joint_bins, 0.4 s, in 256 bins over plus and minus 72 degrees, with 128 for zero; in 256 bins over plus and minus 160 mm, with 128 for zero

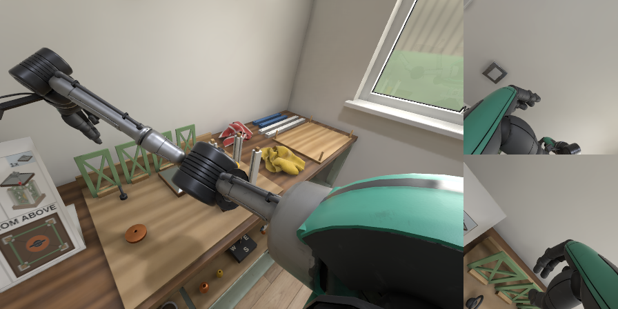R joints 77 4 -38 61 10 -93 18, 687 -113 228, 2 -32 -95, 100 3 1, 24, tips 15 27 124, 23 66 125, 6 66 125, -10 40 66, -22 39 60. L joints 34 46 26 113 96 -65 68, 465 295 500, 22 -97 2, -97 -23 -8, 96, tips 15 12 123, 21 -106 124, 4 -106 125, -13 -107 122, -28 -104 102. Torso joints 266. Base. Head -44 30. Camera 111 -63 499, 57 -60 -56, -69 -72 7

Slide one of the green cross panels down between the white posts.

140 119 122 98 136 140 132 64 128 128 128 128 128 128 128 128 128 128 128 128 128 128 128 128 128 128 128 128 128 128 255 128 128 128 128 128 128 128 128 128 128 128 128 128 128 128 127 128 128 128 128 128
